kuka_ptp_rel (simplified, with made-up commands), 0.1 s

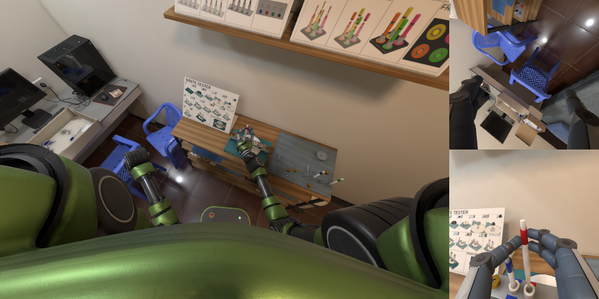R joints -16 -6 80 128 -24 -41, 611 -85 233, 100 -10 -1, -10 -100 2, 5, tips 0 -11 144, 12 12 146, -12 12 146. L joints 35 -17 124 -26 -106 -32, 327 461 224, 42 39 -82, -90 5 -44, 126, tips 0 75 145, 12 -74 147, -12 -74 147. Torso joints 825. Base. Camera 94 6 989, 44 4 -90, 8 -100 0

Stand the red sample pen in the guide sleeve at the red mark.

R: PTP_REL {A1 -0.07, A2 0.81, A3 -2.98, A4 3.09, A5 -1.51, A6 -3.44}
R: GRIP(0.0)
